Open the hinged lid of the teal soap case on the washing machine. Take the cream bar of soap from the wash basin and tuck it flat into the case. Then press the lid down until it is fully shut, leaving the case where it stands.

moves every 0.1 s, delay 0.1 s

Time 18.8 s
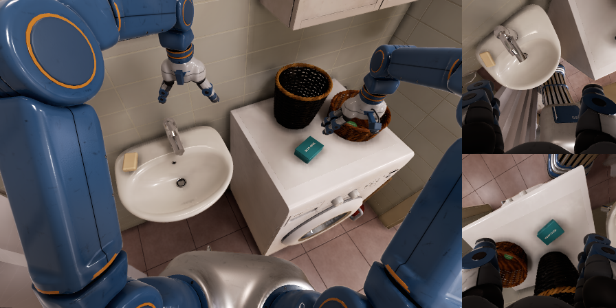C556 R591633363500600500400500508114t500428616i515570617m485570617e584547293 L472610372500600500600500492115t500572616i515429617m485429617e452536300

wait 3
R499503500500501500500t500504500i500495500m500495500 L508506498504503500500t500496500i500505500m500505500
R498507500500502500500t500505500 L516514498509507500500t500489500i500511500m500511500
R497511500500504500500 L525522497517512500500t500488500i500512500m500512500
R496513501500505500500t500504499i500497499m500497499 L533527496523517499500t500494501i500501500m500501500
R495516502500507501500t500504502i500496501m500496501 L536529496528520496500t500490502i500507501m500507501
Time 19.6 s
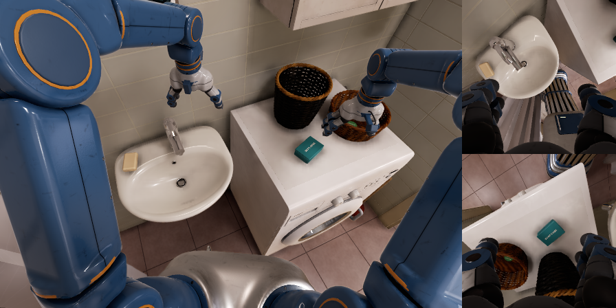C556 R590636363500600500401500511110t500433616i515566618m485566618e583548294 L478616372500599514598502482103t500564617i515438618m485438618e453533297

R495518504500509501500t500501500i500499500m500499500 L535529496530522494500t500498500i500503500m500503500
R495518507501510500500 L533526495527521492500t500495501i500506501m500506501
R496518509501510500500t500500499 L532524494523520490500t500487500i500511501m500511501
R497517511500511501500 L533523495523520488500t500502499i500498499m500498499e550510507
R497517515500512501500 L534524497525521486500t500495500i500504500m500504500e540523522
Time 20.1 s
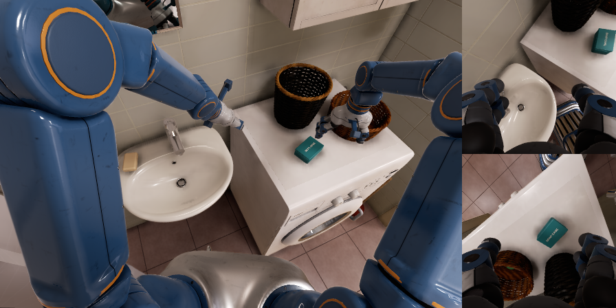C556 R588646366499600500404499527106t500435616i515563618m485563618e582553299 L496632370525580555586508449089t500556618i515444619m485444619e465530292

R497517518501513501500 L535526499525520484500t500507498i500496498m500496498
R497516520501514501500 L538529498522519483500
R499515521501514501500 L542529496517515486500
R500515521501514501500 L545528495509508492500e530542522
R500516519500514500500 L547527495504503497500e534532509
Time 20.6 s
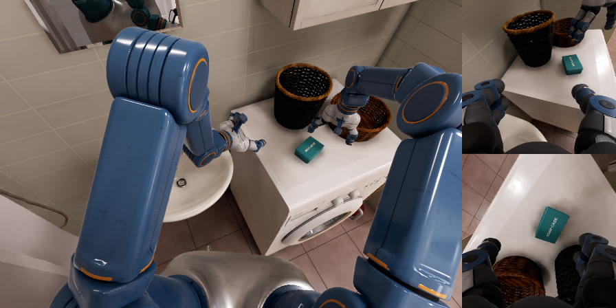C556 R587655376497600501414497550106t500435616i515564618m485564618e580564307 L517646368563543564566513426091t500558616i515444617m485444617e482549308

R500517516500513500500 L547525495501501499500i500499500m500499500e534528502
R500519514501511500500 L546525496e532527499
R500519511501509501500 L547526498e531527497
R501518507501507501500 L547526499e530530496
R501516504501506500500 L545527500e528531495
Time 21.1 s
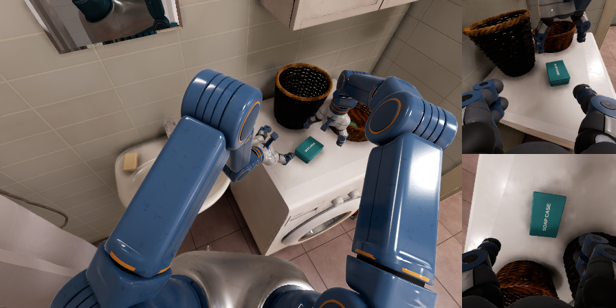C556 R587665385497600503427496569106t500435616i515564618m485564618e577578314 L543661366566539564564513425094t500559616i515442617m485442617e500565310

R500514503 L540527502
R499513502500501500500 L533526505
R500511501500501500500 L525523506
R500509500 L515518506
R500505500 L508512504
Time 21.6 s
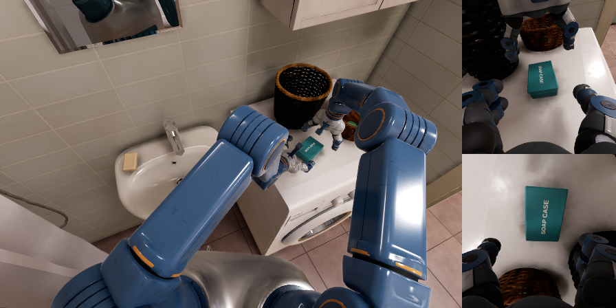C556 R587673387497600503432495573106t500435616i515564618m485564618e576585316 L563675368566539564564513425094t500559616i515442617m485442617e511582309

R500503499 L503506503
hold
L500500500
R500499500
hold
hold
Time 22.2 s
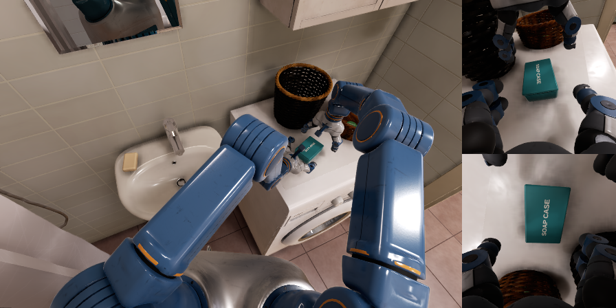C556 R587674387497600503432495573106t500435616i515564618m485564618e576587316 L565679370566539564564513425094t500559616i515442617m485442617e511587310

R497503501t500505500i500496500m500496500 L501505501
R496508503 L502511503
R496514503t500505500 L505515506e502518501
R496517502t500505500i500496500m500496500 L509515508e504520499
R498516501t500505500i500496500m500496500 L510514509
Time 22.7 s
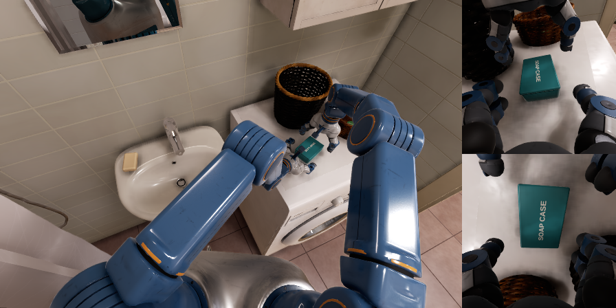C556 R585679388497600503432495573097t500440616i515560618m485560618e575590317 L567684372566539564564513425094t500559616i515442617m485442617e512591310

R499514500t500505500 L509511508
R500512500t500505500i500496500m500496500 L507509506
R500508500t500505500i500496500m500496500 L505506505
Rt500505500i500496500m500496500 L503503502
Rt500505500i500496500m500496500 L501500500500501500500
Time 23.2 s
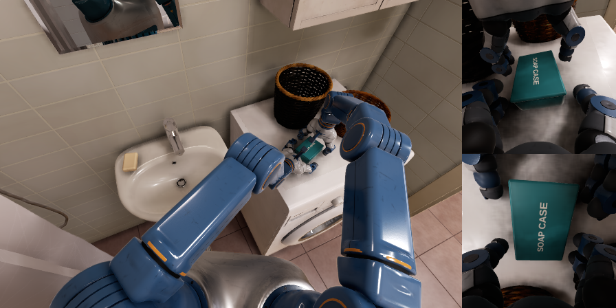C556 R585686388497600503432495573085t500447616i515555618m485555618e574597318 L571689375566539564564513425094t500559616i515442617m485442617e512600310

Rt500505500i500496500m500496500
Rt500505500i500496500m500496500
R500500500t500505500i500496500m500496500 Lt500498500m500501500
Rt500505500i500496500m500496500 Lt500483500m500518500
Rt500505500i500496500m500496500
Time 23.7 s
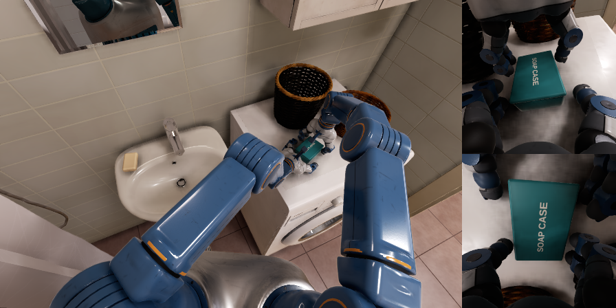C556 R585686388497600503432495573074t500453616i515550618m485550618e574597318 L571689375567539563564513424093t500558616i515442617m485443617e512601310

Rt500505500i500496500m500496500 Lm500517500
Rt500505500i500496500m500496500 Lm500514500
Rt500500499i500495500m500495500 Lt500496499m500513499
Rt500505499i500497499m500497499 Lt500494499m500514499
Rt500514497i500490499m500490499 Lt500491499
Rt500523493i500484497m500484497 Lt500488498
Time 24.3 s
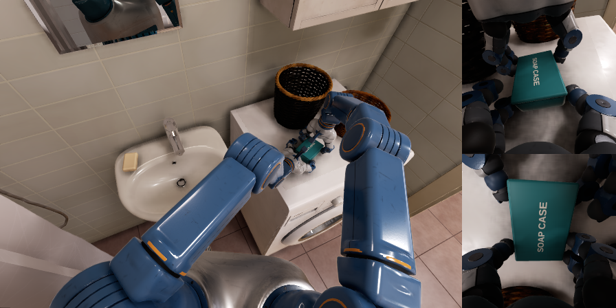C556 R585686388497600503432495573066t500457616i515546617m485546617e574597318 L571689376567539563564513424072t500545616i515442617m485459618e512601310

Rt500524493i500482497m500482497 Lt500485498
Rt500524492i500480496m500480496 Lt500484497
Lt500483497
hold
hold
R500499499502500502500 L501501499499500498500
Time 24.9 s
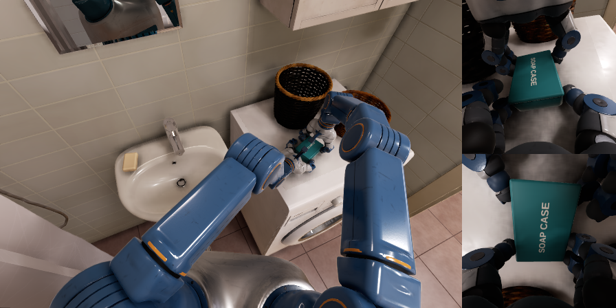C556 R585686388497600503432495573063t500460615i515546617m484546617e573597318 L571689375567539563564514424069t500541616i515442617m484455619e512601310

R501499499505500504500 L502503498496500496500
R501498499508500507500 L503504497495500495500
R500497499511500510500 L503504497495500496500
R500496499513499512500 L503504497496501497500
R500496499513499513500 L502504498497501498500
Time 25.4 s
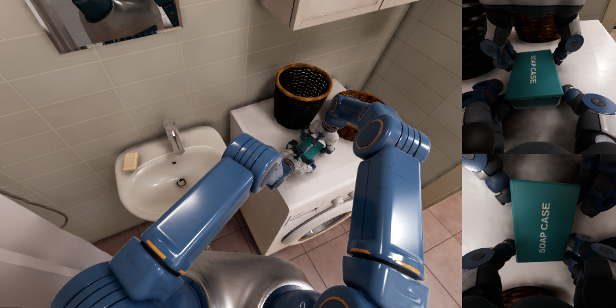C556 R586685388489599513433483573063t500460615i515546618m484546617e580592315 L572690375568539562565507425069t500539616i515442617m491452618e511602311

R499496500513500513500 Lt500505500
R501497499512500511500 Lt500510499
R501498499508500507500 Lt500513499
Lt500511499
Lt500505500
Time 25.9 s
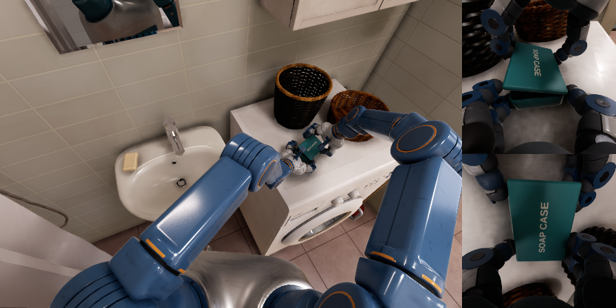C556 R587683387472591531438458566064t500459615i516545617m485546617e593589308 L572690375568539562565505424074t500546615i515442617m488456618e510602312

Lt500497500
Lt500493501
Lt500492501
hold
R500500500500500500500 L500500500500500500500t500492500
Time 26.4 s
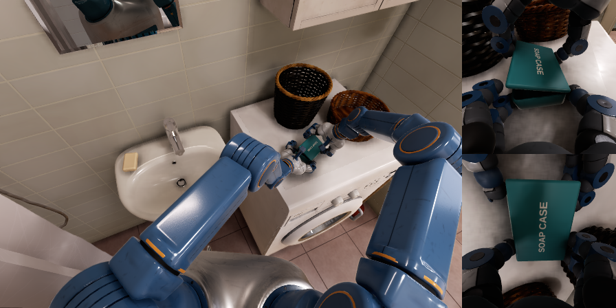C556 R587683387471590532438457566064t500459615i516545617m486546617e594589307 L572691375568539562565505424073t500546616i515442617m489458618e510602312

Lt500489499
Lt500486498
Lt500483497
Lt500481496
Rt500520494i499483497m499482497 Lt500481495
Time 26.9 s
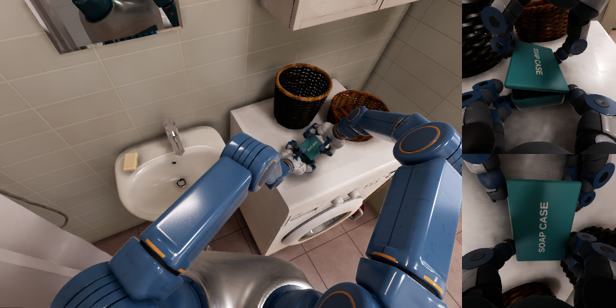C556 R587683387471590531438457566064t500459615i516545617m486546617e594589307 L572690375568539562565506424071t500544616i515442617m488457619e510602312

R502499497499501499500t500508499i500493500m500492500 L500501500
R504497495497501498500t500499500i501500500m501500500 L501502500499500500500
R506493493495501496500t500499500i501500500m501501500 L500501501
R508488492493500494500t500498500i501501500m501502500 L499500502500500501500
R508486491491500492500t500498500i501501500m501502500 L498499503501500501500
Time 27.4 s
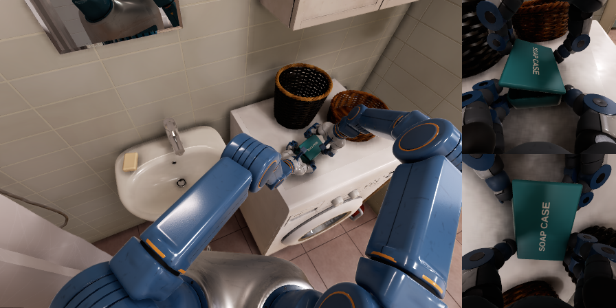C556 R588681386474592528438462568067t500458616i515548617m485548617e592586308 L572691375569539561565506424069t500539615i515442617m489453619e511602312

R509484490490500491500t500494500i501502500m501503500 L498499504501499501500
R510484487489500491500t500491500i500503500m500505500 L498499504501499500500
R513484484490499491500i500502500
R518486480490499491500t500494500 L499499502500499500500
R523489475491500492500
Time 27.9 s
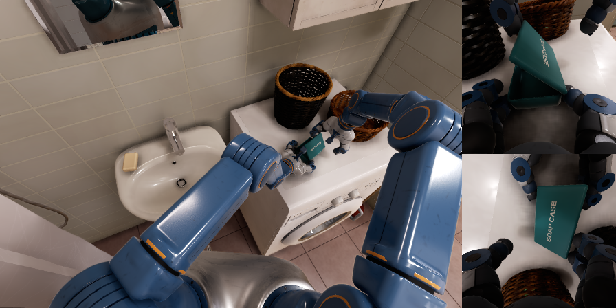C556 R593672380489599512433483573081t500451616i515555617m485555617e586577309 L572691375569539561564508423068t500539615i515442617m488453619e511602312

R523497474494500495500i500497501
R520504477497500498500i500496501m500498500
R514504485m500496500
R506502493i500497500m500495500
R502500498 L499500501
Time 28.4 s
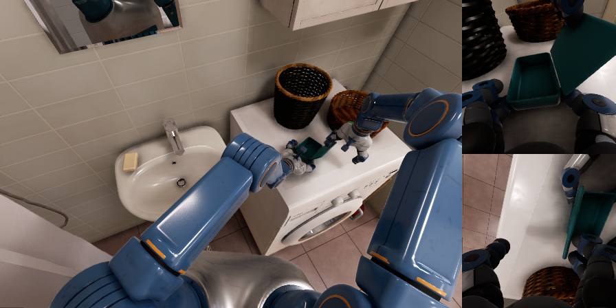C556 R603671369496600504433495574083t500448616i515553617m485555617e588572306 L571690375568539562564509424068t500538615i515442617m486452619e511602312

Ri500498500
hold
R500500499 L500500500
Rt500498500i499500500m500500501 Lt500504501m499516498
R500494499t500492500i500506500m500506500 Lt500502500m500507500
R501486499t500487500i500513500m500513500 Lt500499500m500499500
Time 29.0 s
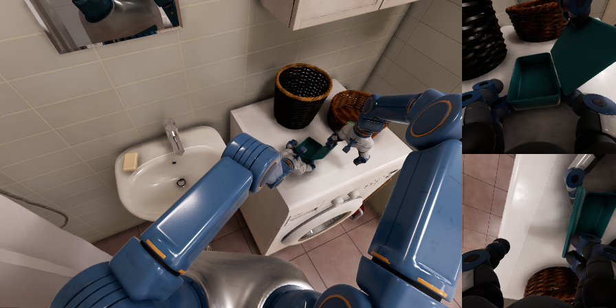C556 R604671368496600503433495574082t500448616i515552617m485552617e589571305 L571690376568539562564509424069t500540615i515442617m486453619e511602311

R503476501t500483500i500517500m500517500 Lt500498499i500499500
R506470502i500514500 Lt500499499i500497500m500496500
R513468506 Lt500501500i500496500m500497500
R519472510t500497500m500503500 Lt500504500i500495500m499495500
R522479512t500498500i500501500m500501500 L498500498t500517500i500492500m499488499
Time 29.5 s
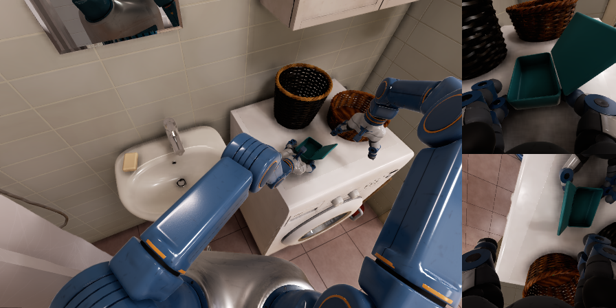C556 R608657370497600504432495574114t500430616i515570617m485570618e589566303 L572690376568539562565508424074t500541615i515440617m486449619e511602312

R522486513 L496499496t500518501
R518492511t500499500 L492499492i500497500m499490499
R514496508 L489500489i500502500m499495499
R509498504 L485499487t500503500i500504500m499499499
L482498486i500505500
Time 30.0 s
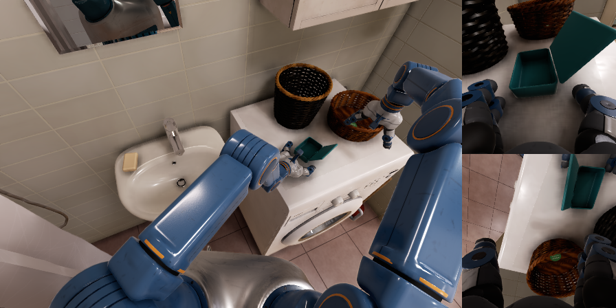C556 R618651375496600503433495574114t500428616i515571617m485570618e590574305 L567690372568539562565508424099t500558616i515435617m485438618e510599312

L473495484i500504500m500502499e496484502
L464491481i500504500m500503500e494480503
L457487482499498501500i500504500m500504500e491475504
L453484485499495502500
L452482488498493503500m500502500
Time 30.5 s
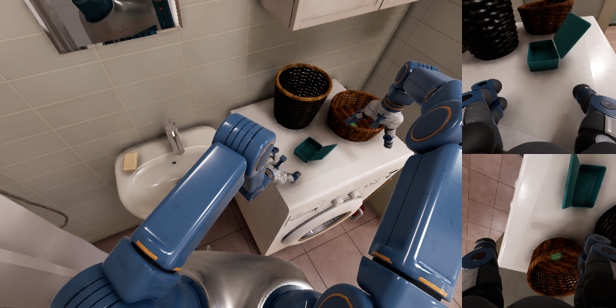C556 R618651375496600503432495574114t500428616i515571617m485570618e591575305 L549686363566541563566508426095t500559616i515441617m485441618e507590313

L452481491497490504500e487469501
L451481494496488505500e488468498
L451481495495488506500e485468498
L451480497494487506500e483467497
L450480498494486505500e484468495
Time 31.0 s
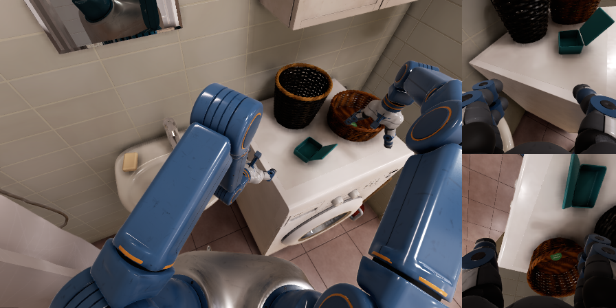C556 R618651375496600503433495574114t500428616i515571617m485570618e591575305 L523676358549551571579510439094t500559616i515442617m485442617e500573314

L450481499494485505500e484468493
L450482500493485505500e482468492
L450482500493485505500
L450483501493485505500
L450485501492485504500
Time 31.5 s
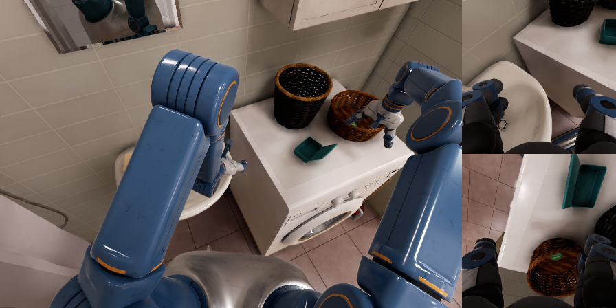C556 R618651375496600503432495574114t500428616i515571617m485570618e591575305 L496665358523563574592511461094t500559616i515442617m485442617e490556310

L449486501492485503500e476477491
L449487501492485503500e477480491
L449489501492486503500e476483492
L448491502493487502500e474486495
L448493502494488502500e473490496
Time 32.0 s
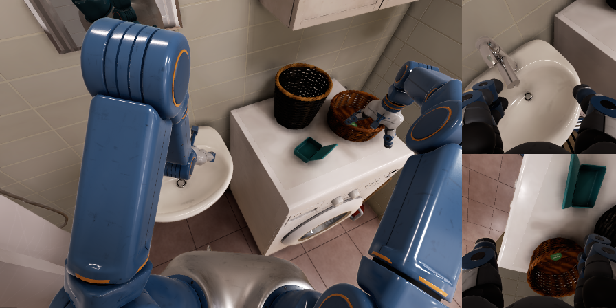C556 R618651375496600503432495574114t500428616i515571617m485570618e591575306 L468659359500574567598513485094t500559616i515442617m485442617e476544306

L448495502494489501500e472492498
L447497502494490501500
L447499503496493501500
L448502503
L448506504
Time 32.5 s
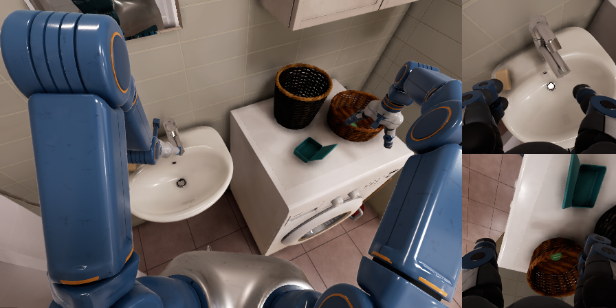C556 R618651375496600503433495574114t500428616i515571617m485570618e591575305 L439657360488580559599514501094t500559616i515442617m485442617e459540305

L448509504500500500500e458511503
L450514505e461516505
L452518507e462521506
L457525509
L462531510
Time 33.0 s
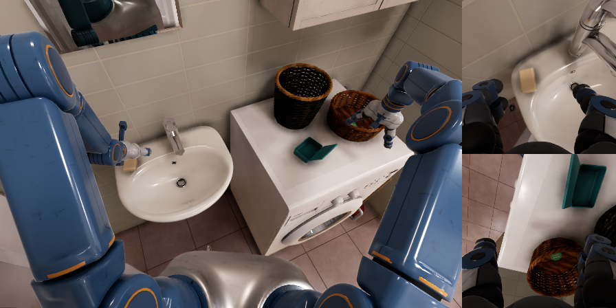C556 R618651375496600504432495574114t500428616i515571617m485570618e591575305 L411665363488580558599514501094t500559616i515442617m485442617e436548307

L471533511
L481532511
L490527509
L496520507
L499511504
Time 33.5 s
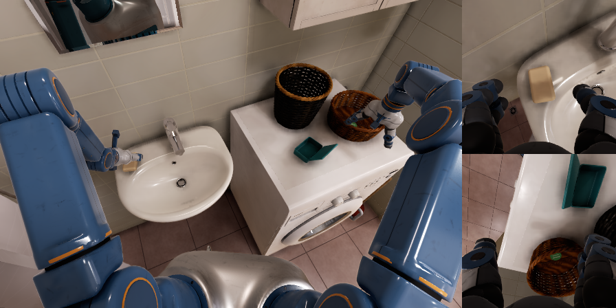C556 R618651375496600504432495574114t500428616i515571617m485570618e591575305 L400681369488580558599514501094t500559616i515442617m485442617e424565314

L500504502
L500501500
hold
hold
hold
L499505502t500496500i500504500m500504500
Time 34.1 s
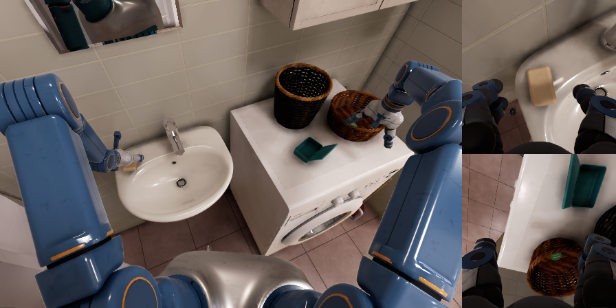C556 R618651375496600504432495574114t500428616i515571617m485570618e591575305 L400684370488580559599514501094t500559616i515442617m485442617e424568315

L499511505t500490500i500510500m500510500e502512506
L498517508t500488500i500512500m500512500e501518508
L498519509500501500500t500498500i500502500m500501500e499520507
L498519508t500491500i500508500m500507500
L499517506t500497500i500504500m500503500
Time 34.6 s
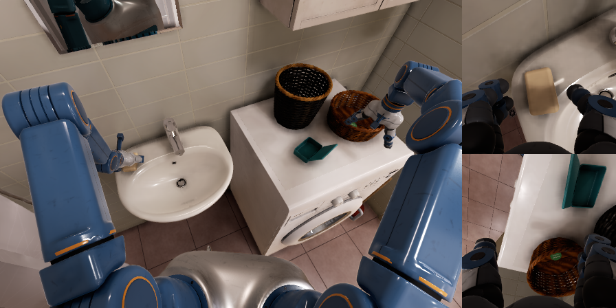C556 R618651375496600504432495574114t500428616i515571617m485570618e591575305 L399691373489580558599514500076t500550616i515451617m485451618e424575318

L500513504t500494500i500505500m500505500
L500509503t500485498i500512499m500513499
L500505502t500499500i500501500m500501500
Lt500502500m500501500
Li500497500m500497500
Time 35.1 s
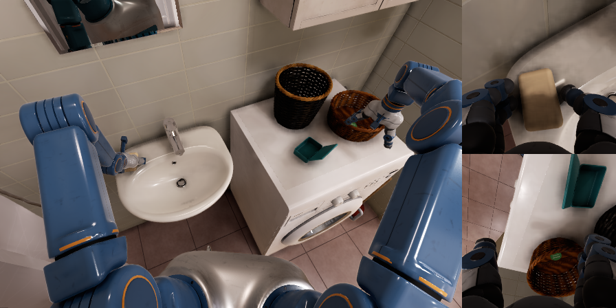C556 R618651375496600503432495574114t500428616i515571617m485570618e591575305 L399697375489580558599514500058t500540616i515459617m485459617e423582320

Li500498500m500498500
hold
hold
Lt500494500i500506500m500506500
Lt500488500i500511500m500512500
Lt500488500i500512500m500512500
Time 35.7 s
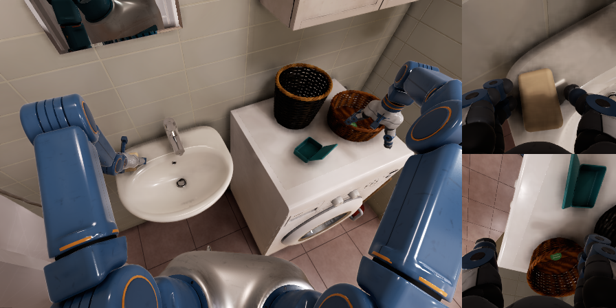C556 R618651375496600504432495574114t500428616i515571617m485570618e591575305 L399697375489580558599514500066t500545616i515456617m485456617e423582320

Lt500498500i500501500m500501500
Lt500498499i500502499m500502499
Lt500496498i500502499m500504499
Lt500494498i500505499
Li500504499m500505499
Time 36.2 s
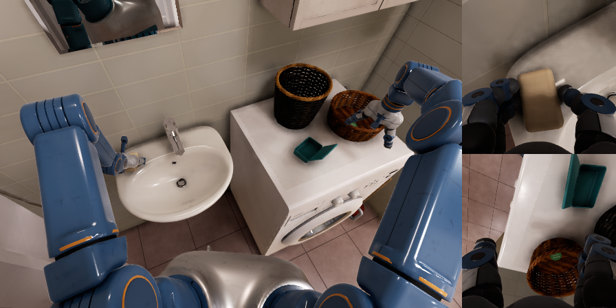C556 R618651375496600503432495574114t500428616i515571617m485570618e591575305 L399697375489580558599514500050t500536616i515465617m485464617e423582320

Lt500493499i500505500m500507499
Li500505499
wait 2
L501489496
L502477491
R500499499 L506465487
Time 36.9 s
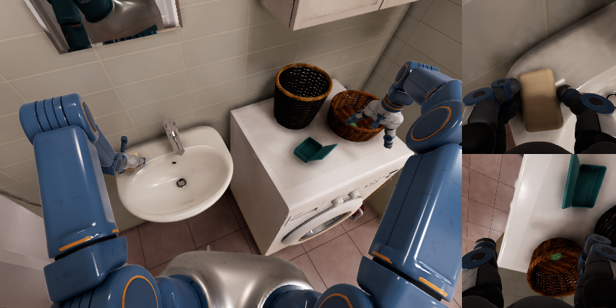C556 R618651375496600503432495574114t500428616i515571617m485570618e591575305 L399696375489580558599514500048t500535616i515465617m484464618e424581319

L511458484t500493498i500504499m502509498
L518455483e516454486
L524455483e520455485
L530458485500501500500e521458483
L535462486500503499500e521462481
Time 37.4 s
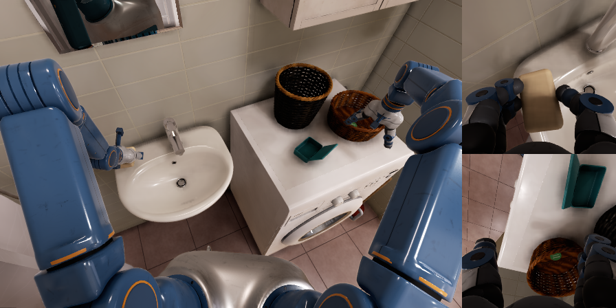C556 R618651375496600503433495574114t500428616i515571617m485570618e591575305 L407674367489580559599514500044t500534616i515471616m483464618e430558312

L541467487499505499500
L545471490499507499500
L548475492500508499500
L549479494500508499500
L550482495499509499500
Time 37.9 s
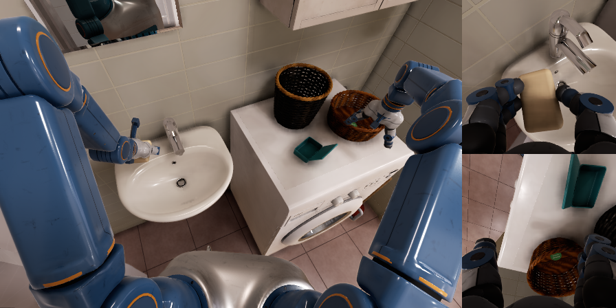C556 R618651375496600503433495574114t500428616i515571617m485570618e591575305 L429657361496580559599512490044t500534616i515471616m483464618e441540303

L552485497499510498500i500501500m503510497
L553487499499510498500e523490493
L553490500499510499500
L554492501500510499500
L554493502500511498500
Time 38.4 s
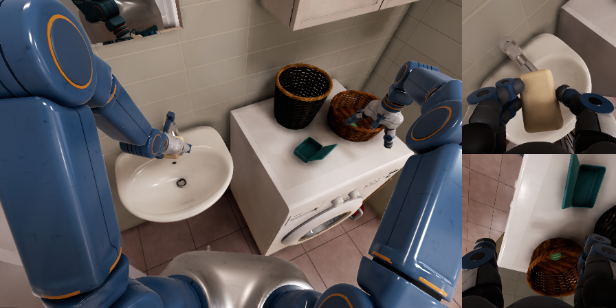C556 R618651375496600504432495574114t500428616i515571617m485570618e591575305 L457649360508581558596510473044t500534616i515472616m484464618e454534298

L553494503499511498500
L552495504499511498500
L553496505499511499500
L554496507499511499500
L554498508499511498500
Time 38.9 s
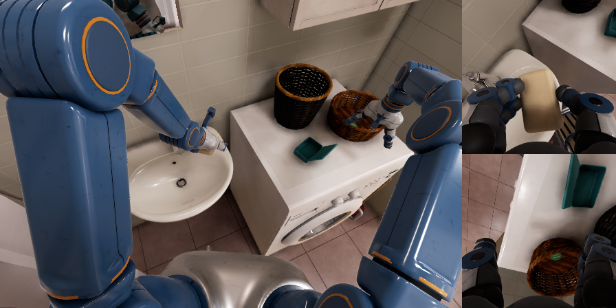C556 R618651375496600504432495574114t500428616i515571617m485570618e591575305 L487646362522582554588507454044t500534616i515472616m484464618e464534298

L552498508499511498500
L552500509499511499500
L553500510499511499500t500494499m504510498
L553501510499511499500
L552503511499510499500
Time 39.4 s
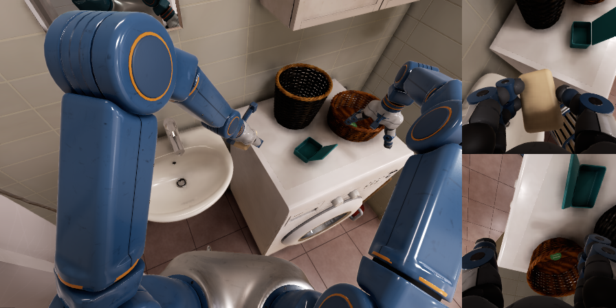C556 R618651375496600504432495574114t500428616i515571617m485570618e591575305 L516646367534582546577504436044t500534616i515472616m484464618e472540303

L551505512499509499500
L551506513499509499500
L551508513499509498500
L550510513499509499500e514536519
L549513514500508499500
